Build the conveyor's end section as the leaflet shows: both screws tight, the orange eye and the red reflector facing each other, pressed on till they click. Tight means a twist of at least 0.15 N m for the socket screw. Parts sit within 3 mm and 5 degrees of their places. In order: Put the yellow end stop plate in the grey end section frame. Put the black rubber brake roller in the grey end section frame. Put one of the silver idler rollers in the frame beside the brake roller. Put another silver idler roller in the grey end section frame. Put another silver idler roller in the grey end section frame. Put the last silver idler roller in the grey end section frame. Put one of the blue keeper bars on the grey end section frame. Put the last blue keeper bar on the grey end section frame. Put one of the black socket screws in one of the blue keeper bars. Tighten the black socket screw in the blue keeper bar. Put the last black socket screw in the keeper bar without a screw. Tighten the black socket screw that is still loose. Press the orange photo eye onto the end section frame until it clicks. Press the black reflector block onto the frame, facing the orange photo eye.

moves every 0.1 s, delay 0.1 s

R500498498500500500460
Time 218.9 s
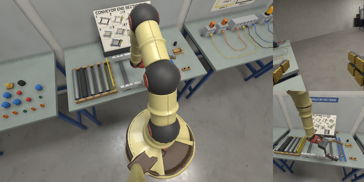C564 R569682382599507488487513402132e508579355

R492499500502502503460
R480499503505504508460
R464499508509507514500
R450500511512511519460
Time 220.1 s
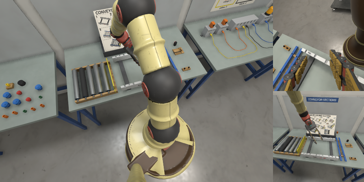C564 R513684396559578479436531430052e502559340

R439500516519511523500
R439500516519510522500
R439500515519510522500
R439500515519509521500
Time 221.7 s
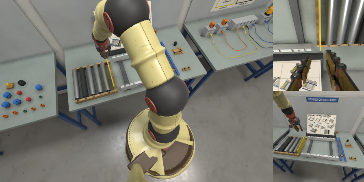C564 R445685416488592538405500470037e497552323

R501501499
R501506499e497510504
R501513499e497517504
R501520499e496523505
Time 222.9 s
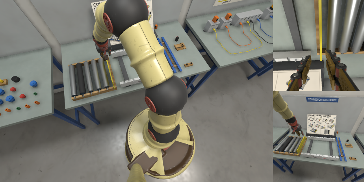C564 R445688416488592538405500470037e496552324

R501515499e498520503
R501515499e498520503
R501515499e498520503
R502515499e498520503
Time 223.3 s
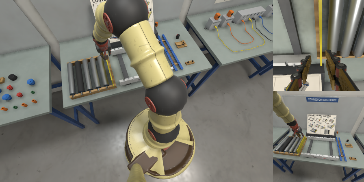C564 R445687416488592538405500470037e496552324

R502515500e498520503
R501512500e498518502
Re499513501
hold
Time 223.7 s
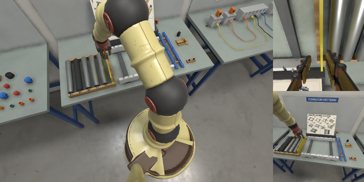C564 R445687416488592538405500470037e496552324

hold
hold
hold
R501506497
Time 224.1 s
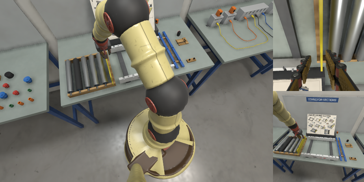C564 R445686416488592538405500470037e497552323

R500512493
R499522489
R499527488500501501500
R499531490
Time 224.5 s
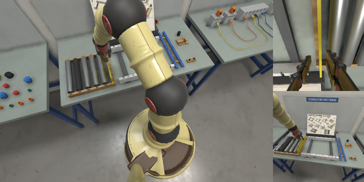C564 R445693413488592538405500470037e495554324

R500529494
R501523497
R501514499
R501505499
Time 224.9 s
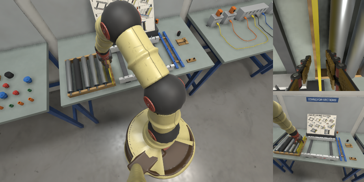C564 R444705411488592538404499471037e492562328

hold
R501498500
R501499500500500500464
hold
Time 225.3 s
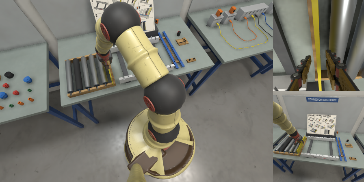C564 R444705411488592538404499471037e492562328

hold
hold
hold
hold
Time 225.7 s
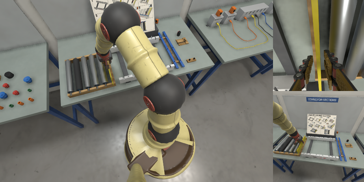C564 R444705411488592538404499471024e492562328

hold
hold
hold
hold
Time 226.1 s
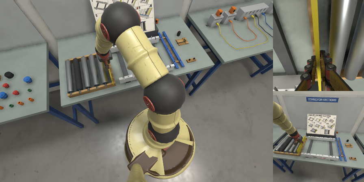C564 R444705411488592538404499471008e492562328

hold
hold
hold
hold
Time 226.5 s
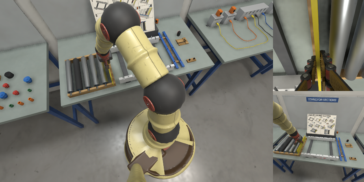C564 R444705411488592538404499471007e492562328

hold
R501498499
R502497499
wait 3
R501489499
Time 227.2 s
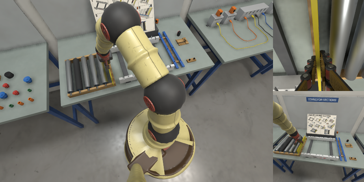C564 R445705411488592538404499471007e492562328

R501480500
R501465500
R503454499
R508450502
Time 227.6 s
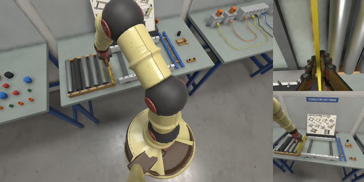C564 R445696410488592538404499471007e494558325

R517455505
R532468510
R546480515
R555491517
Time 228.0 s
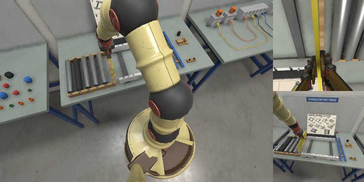C564 R454681414488592538404499471007e501548320

R557494518
R557496517
R557497517
R557497516
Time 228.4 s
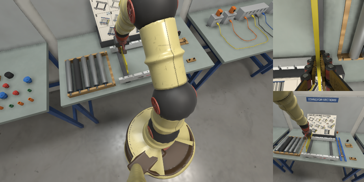C564 R477680421487592538404498471007e511546321

R557497516
R556497516
R556497516
R556497516
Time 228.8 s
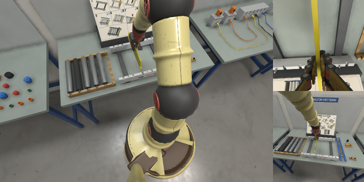C564 R500680428487592538404498471007e520546324

R556497516
R556497516501500498500
R556497515
R555497515
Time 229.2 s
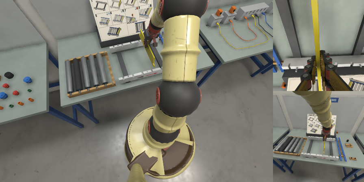C564 R524680436487592538405499470007e529549328

R555497515
R554498515
R551500515
R539509511
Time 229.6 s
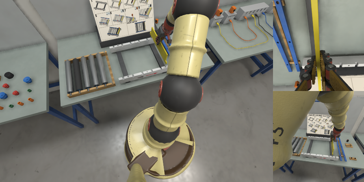C564 R547681442487592538405499470007e539553333

R525519506
R511520501
R502513498
R499504497
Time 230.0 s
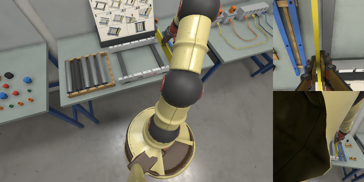C564 R556689445488592538405500470007e545559338

hold
hold
R500497498
hold
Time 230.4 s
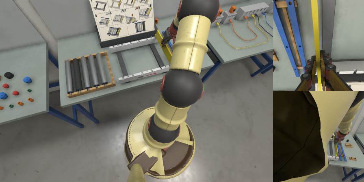C564 R556690445488592538404500470007e545560340

hold
R498496498
R498496497
hold
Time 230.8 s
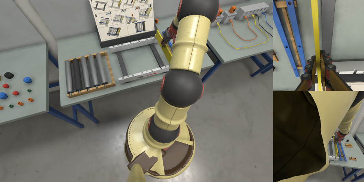C564 R556690445488592538404500470007e545560339

hold
hold
R498499498499500500500
R497502498498500500500
R498505498
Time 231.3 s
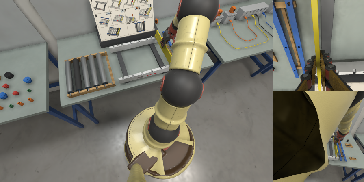C564 R555691445488592537404500471007e545560340

R499506498
R500506498
R500506498
R500505498
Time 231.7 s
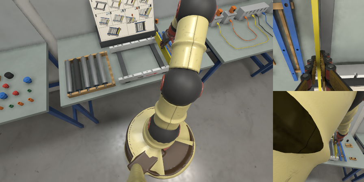C564 R555695445488592536404500471007e545562341

R500504498
R500500499
hold
hold
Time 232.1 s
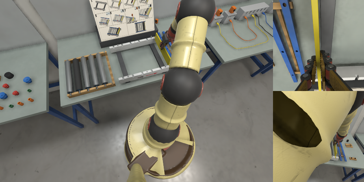C564 R555697445488592537404500470007e545563342

hold
hold
R500498497
hold
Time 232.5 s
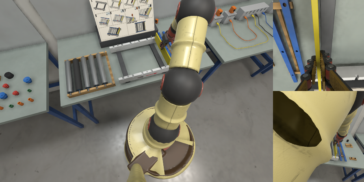C564 R555697445488592537404500470007e545563343

hold
hold
hold
R500498499499501500522
hold
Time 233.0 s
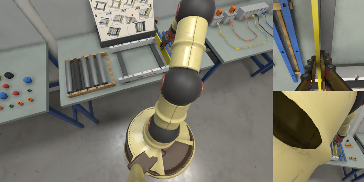C564 R555697445488592537404500471007e545564343

hold
R500498498
hold
hold
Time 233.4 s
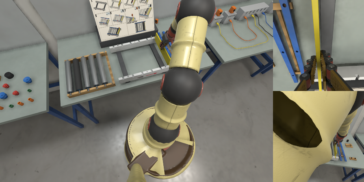C564 R555697445488592537404499471013e545564343

hold
hold
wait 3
R500497499
hold
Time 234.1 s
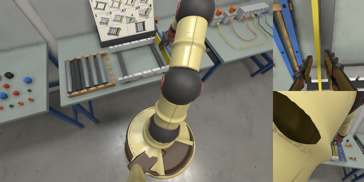C564 R555697445488592536404499471030e545564343

hold
hold
R500490498
R500481498
R499468499
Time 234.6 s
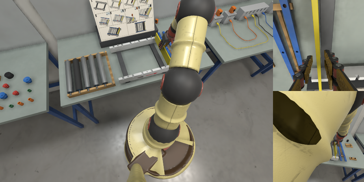C564 R555696445488592536404499471030e545563342

R496463497500499500522
R484469494
R470482489500500500500
R456495485
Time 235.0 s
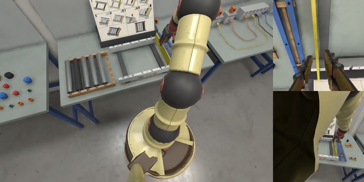C564 R552683444488592537404499471030e542556337

R448502482
R445505480
R446504481
R446505480
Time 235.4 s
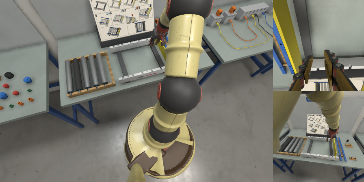C564 R532683438489592537404500471030e534552332

R445505481
R445505481501499501500
R445504481
R445505480
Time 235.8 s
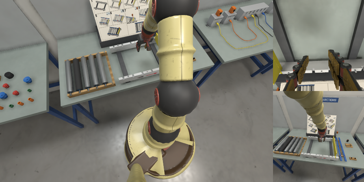C564 R509686431489592538404500471052e524550329

R445505481
R445506481
R445504482
R445505481500500501500
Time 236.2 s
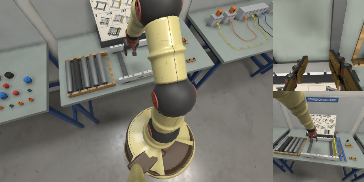C564 R486689423489592538404500471052e514550327

R445505481
R445505480
R445505481
R445506481
